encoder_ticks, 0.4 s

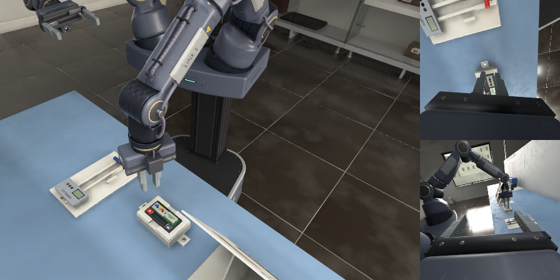R joints 50 24 -1 122 51 87 28, 325 -231 277, 29 95 -7, 95 -30 -11, 110. L joints -7 57 -8 76 -17 49 71, 574 171 88, 0 0 -100, -84 54 -1, 20. Torso joints 530. Base. Camera 947 460 636, -70 -28 -66, -43 90 7
2613,2325,2038,3438,2634,3037,2364,110,1965,2699,1953,2913,1852,2605,2859,20,530,0,0,2048

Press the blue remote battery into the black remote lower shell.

2613,2325,2038,3438,2634,3036,2364,110,1915,2699,2031,2988,1757,2579,2624,56,530,0,0,2048
